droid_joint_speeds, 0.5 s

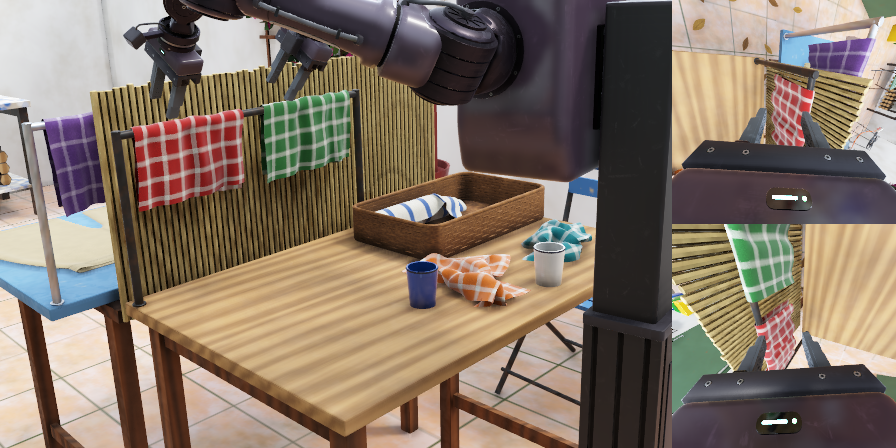R joints 115 26 -98 87 -69 -2 67, 634 -47 401, 53 18 -83, -85 11 -52, 51. L joints 119 40 -105 81 -70 3 35, 669 219 406, 52 -7 -85, 84 -12 52, 50. Torso joints 794. Camera -448 1068 583, 62 -72 -29, -77 -64 -5

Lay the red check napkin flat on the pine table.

[-0.07, -0.46, -0.06, -0.78, 0.08, 0.14, -0.28, 0.53, -0.10, -0.41, -0.04, -0.68, 0.06, 0.15, -0.23, 0.55, -0.001]
